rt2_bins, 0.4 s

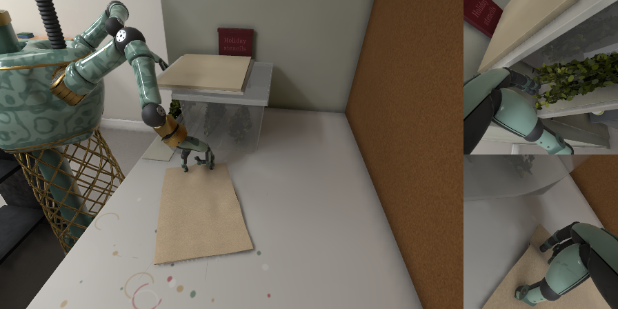R 360 -440 13, 0 0 -100, 97 -24 0, 39, tips 13 4 104, 12 75 105, 5 37 62. L 324 -55 147, 0 0 -100, -100 0 0, 81, tips 13 10 103, 18 -89 104, 3 -89 105. Camera 204 -1045 482, 32 76 -57, 92 -39 1

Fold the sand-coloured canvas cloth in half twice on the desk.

0 127 129 128 128 126 128 193 128 129 128 128 126 128 128 128 128 128 128 128 128 128 128 0 128 128 128 128 128 128 128 128 128
